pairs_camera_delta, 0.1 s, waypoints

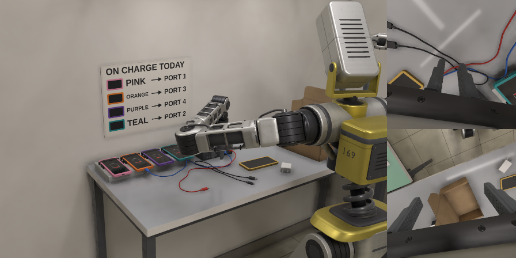R 628 -141 1571, -2 94 33, -91 12 -40, 110. L 95 102 1567, -2 94 34, -92 -15 35, 24. Base. Camera 1518, 2 -94 -33

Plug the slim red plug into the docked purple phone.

R: position x=+0 y=+0 z=+0 rotation rx=+0.1 ry=+0.0 rz=-0.1 | L: position x=-30 y=+27 z=-72 rotation rx=-1.1 ry=+20.2 rz=+7.4 grip=+5 | base forward=+0 left=+0 turn_left=+0.0
